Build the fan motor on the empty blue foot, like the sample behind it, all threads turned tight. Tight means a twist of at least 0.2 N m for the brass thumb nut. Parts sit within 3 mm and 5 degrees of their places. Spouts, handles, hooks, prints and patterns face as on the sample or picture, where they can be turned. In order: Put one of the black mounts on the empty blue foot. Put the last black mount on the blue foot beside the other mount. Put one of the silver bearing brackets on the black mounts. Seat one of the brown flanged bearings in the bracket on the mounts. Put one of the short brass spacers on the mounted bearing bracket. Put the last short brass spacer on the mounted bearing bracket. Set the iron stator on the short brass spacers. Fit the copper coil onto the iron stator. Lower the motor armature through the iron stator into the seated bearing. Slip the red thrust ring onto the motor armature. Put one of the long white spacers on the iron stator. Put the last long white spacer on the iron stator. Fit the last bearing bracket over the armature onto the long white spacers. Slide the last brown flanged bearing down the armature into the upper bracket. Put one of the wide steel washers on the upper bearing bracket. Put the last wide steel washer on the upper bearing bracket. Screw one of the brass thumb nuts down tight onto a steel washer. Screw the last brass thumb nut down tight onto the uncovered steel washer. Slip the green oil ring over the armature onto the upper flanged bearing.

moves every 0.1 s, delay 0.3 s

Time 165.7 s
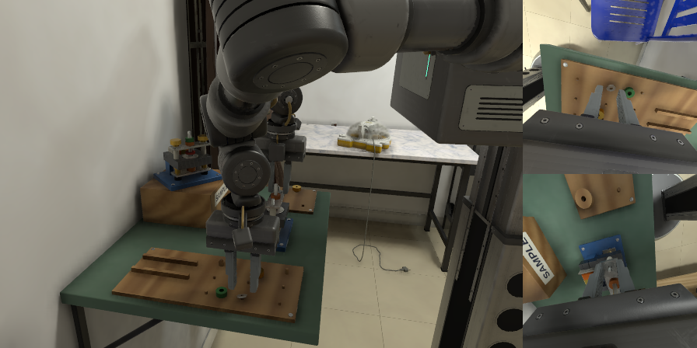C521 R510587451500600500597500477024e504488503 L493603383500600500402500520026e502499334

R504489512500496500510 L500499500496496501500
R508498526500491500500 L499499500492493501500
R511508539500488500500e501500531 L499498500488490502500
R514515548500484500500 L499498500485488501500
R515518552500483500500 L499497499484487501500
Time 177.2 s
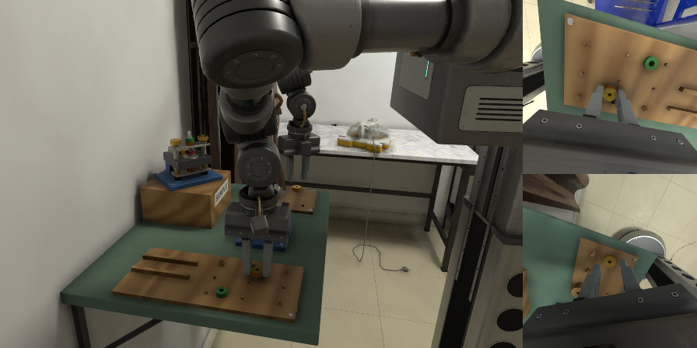C521 R526600502500600500593500536034e515498553 L498606398500600500402500520023e495500349

L508464534500501500500
L509467541
L510469544
L510471544
L510473542500501500500
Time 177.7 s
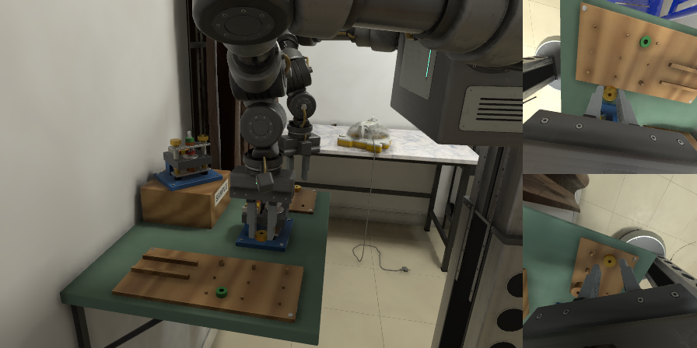C521 R526600502500600500593500536034e515498552 L500592406500600500402500520023e494489355

L508476537
L507480530e502483529
L505486521e502487520
L503491513e502491512
L501496506
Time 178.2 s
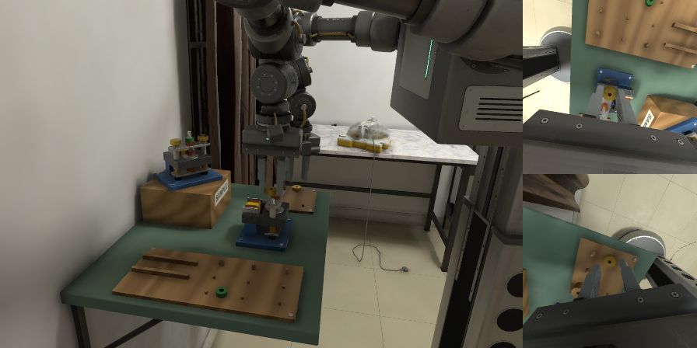C521 R526600502500600500593500536034e515498552 L505576428500600500402500521023e493479375

hold
hold
hold
hold
hold
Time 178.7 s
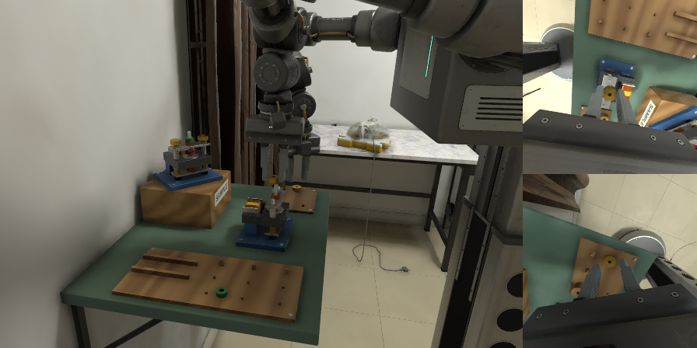C521 R526600502500600500593500536034e515498552 L506573433500600500402500521023e494475381

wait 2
L500505500
L500510500
L501515500
L500517500
L500516500
L500512499
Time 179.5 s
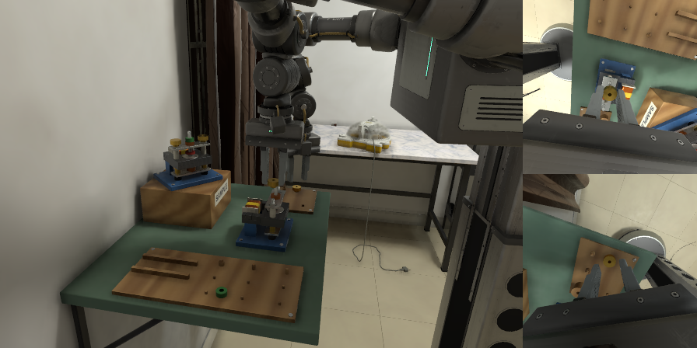C521 R526600502500600500593500536034e515498553 L506576433500600500402500521023e493477381

L501508500
L501507500
hold
hold
hold
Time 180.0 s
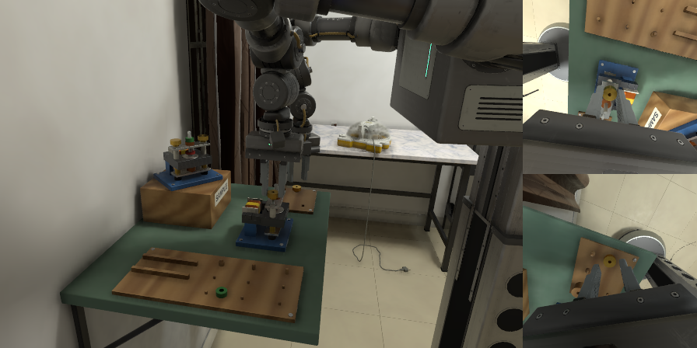C521 R526600502500600500593500536034e515498552 L506582433500600500402500521023e492483382

L500502500
L500503500500504499500
L500503500500523499500
L500501500500545500500e501493503
L500500500500558500500
L500500500500561500500
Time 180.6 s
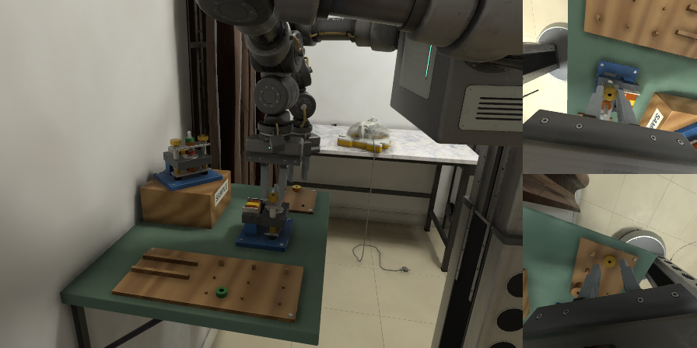C521 R526600502500600500593500536034e515498552 L506584433500600500403500523023e492484382

L500500500500562501500
L501500500500562501500e502491506
L501500500500562500500
L501500500500562500500
L501500500500561500500e501493502
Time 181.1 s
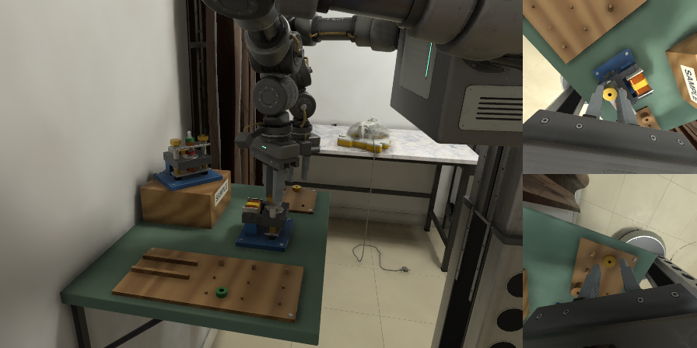C521 R526600502500600500593500536034e515498552 L506584433500600500456500590023e492482383

L501500500500561500500
L501500500500562500500
L501500500500561500500e502492504
L501500500500562500500
L500500499500561500500
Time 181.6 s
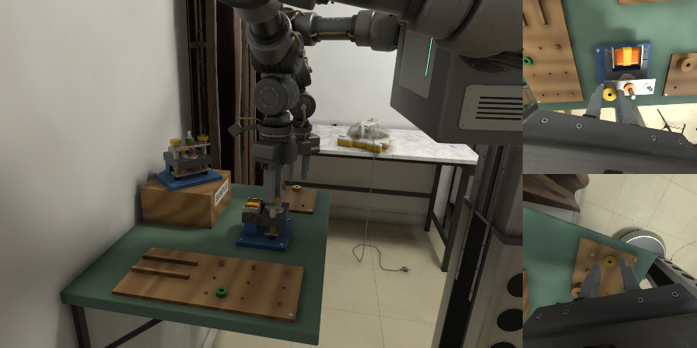C521 R526600502500600500593500536034e515498552 L506584433499600500556500583023e493478386

L500500499500562500500e503492505
L500500499500562500500
L500500499499562500500
L500500499499562500500
L500500499500562500500e503493506
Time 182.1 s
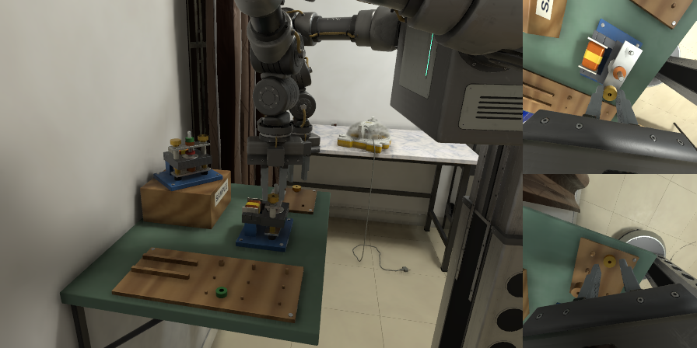C521 R526600502500600500593500536034e515498552 L506584433500600501600500493023e494474387

L500500500500562500500
L500500500500561500500
L500500500500557500500e503492506
L500499500500538500500
L500499500500517500500
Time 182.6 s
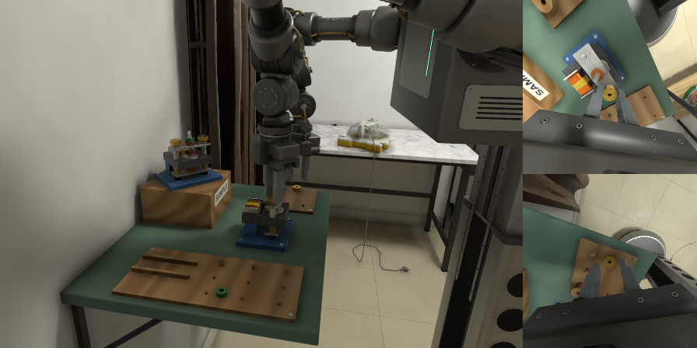C521 R526600502500600500593500536034e515498552 L507584433500600500543500410023e496471390

hold
hold
hold
L500500500500478500510
L500500500500457500507
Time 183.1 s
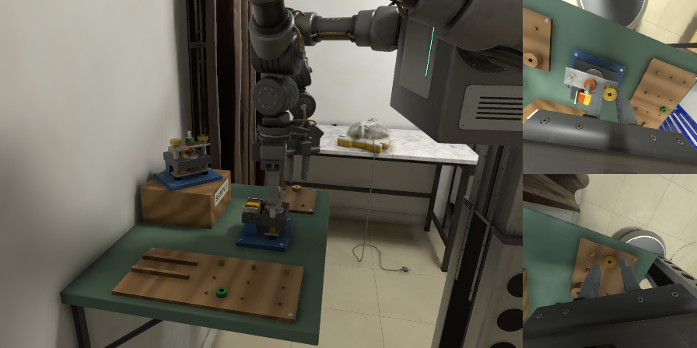C521 R526600502500600500593500536034e515498552 L507584433501600500490500400023e496469392

L500500500500444500500
L500500499500444500500e498505496
L500500500500442500500
L500499500500442500500
L500500500500442500500
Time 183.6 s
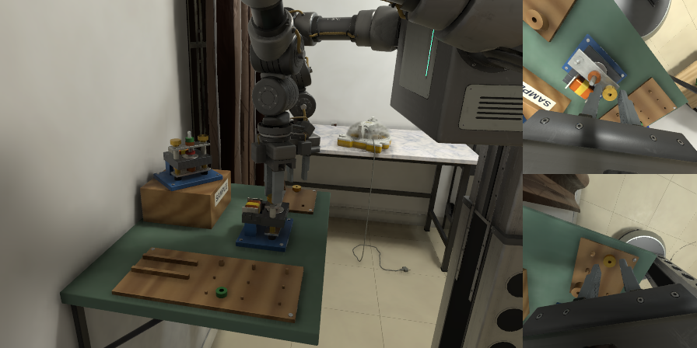C521 R526600502500600500593500536034e515498552 L506584433501600500544500410030e495471390

L500500500500444500500e498506496
L500500500500443500500
L500500500500443500500
L501500500500443500500
L501500500499443500500e498506497
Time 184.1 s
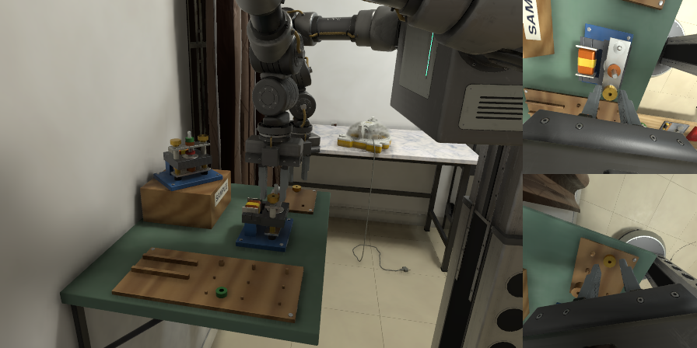C521 R526600502500600500593500536034e515498553 L506584433500600501599500486030e494474388

L500500500500443500500
L500500500500443500500e499504498
L500500499500443500500
L500500500500443500500
L500500500500443500500
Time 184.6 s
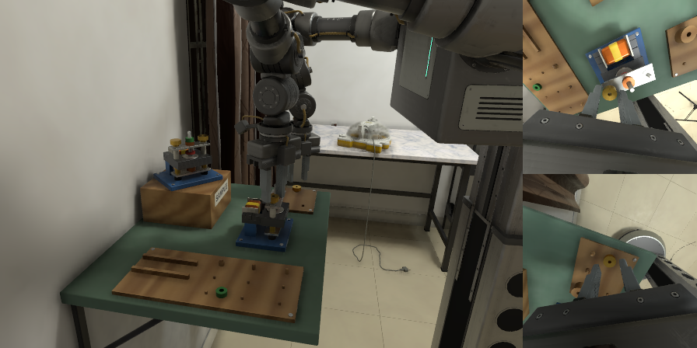C521 R526600502500600500593500536034e515498552 L506584433500600500568500573030e493477386

L500500500500443500500e499505498
L500500500500442500500
L500500500500442500500
L500500500500442500500
L500500500500444499500e499506497
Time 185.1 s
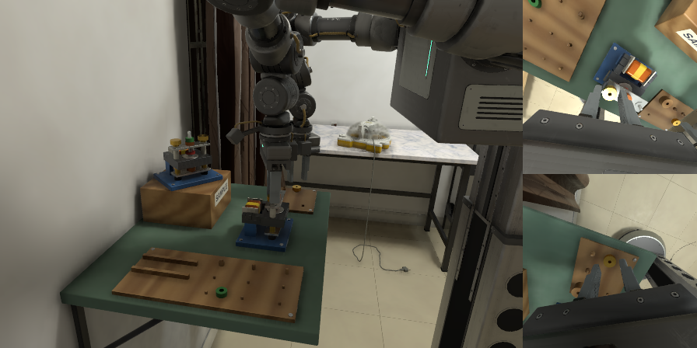C521 R526600502500600500593500536034e515498552 L506584433500600500478500598030e493480384

L501500499500443499500
L501500500500443500500
L501500500500442500500e500506500
L500500500500443500500
L500499500500443500500
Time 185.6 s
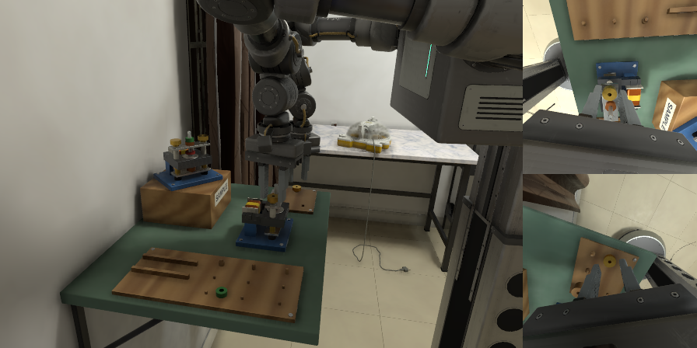C521 R526600502500600500593500536034e515498552 L506584433500600500407500537030e492484382

L500500500500447500484
L500500500500464500500
L500500500500489500500
L500500500500519500500e501495503
L500500500500542500500
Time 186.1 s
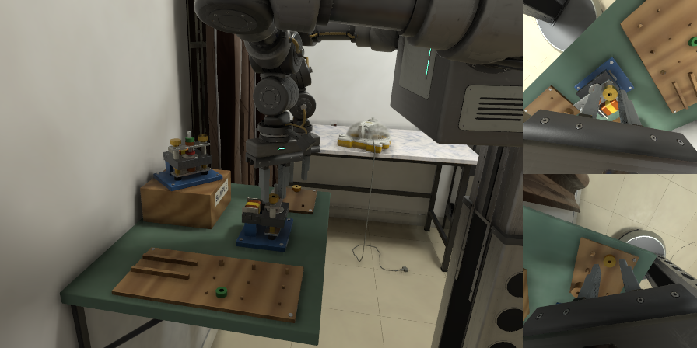C521 R526600502500600500593500536034e515498553 L506584433500600500415500447030e491487381

L500500500500556500500
L500500500500558500500
L500500500500559500490e501492503
L500500500500559500500
L500500500500558500500
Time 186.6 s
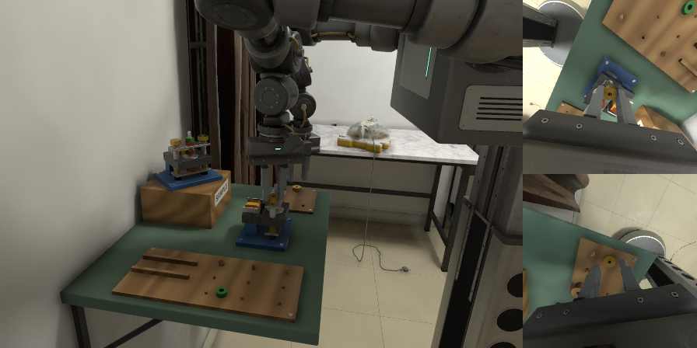C521 R526600502500600500593500536034e515498553 L506584433500600500400500494022e492486381

L500500500500558500500e501494503
L500500500500559500500
L500500500500559500500e502492506
L500500500500558500500
L500500500500558500500
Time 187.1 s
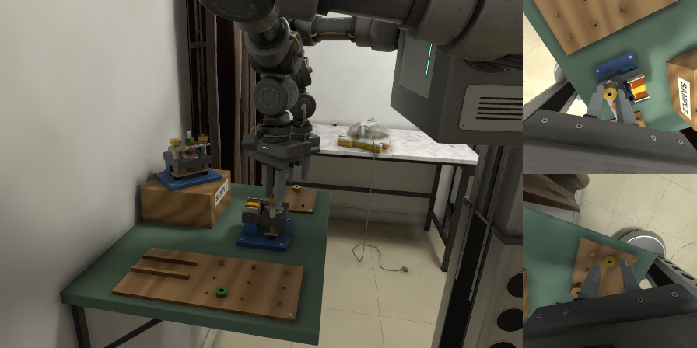C521 R526600502500600500593500536034e515498552 L506584433500600500433500574022e492483383

L500500500500558500500e502493505
L500500500500558500500
L500500500500559500500
L500500500500559500500e502492505
L500500500500559500500
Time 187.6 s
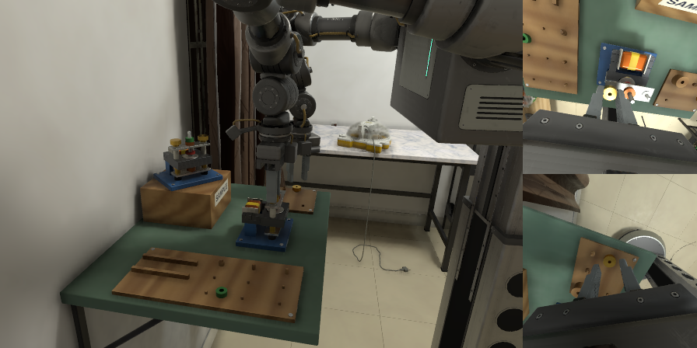C521 R526600502500600500593500536034e515498552 L506584433500600500534500594022e493479385

L500500500500558500500
L500500500500558500500e502492504
L500500500500558500500
L500500500500558500500
L500500500501558500500
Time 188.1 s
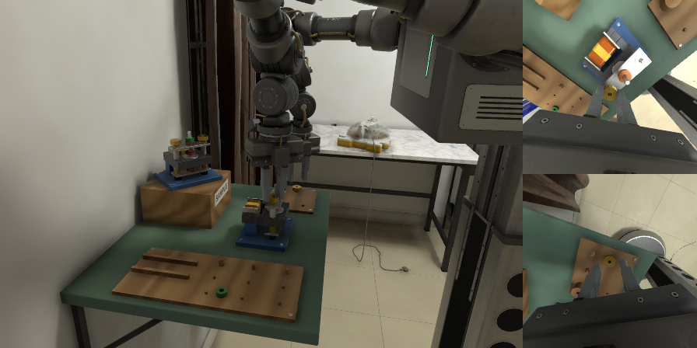C521 R526600502500600500593500536034e515498552 L506584433500600500597500522022e494476387

L500500500501559500500e503491504
L500500500500559500500
L500500500500559500500
L500500500500558500500
L500499500500559500500
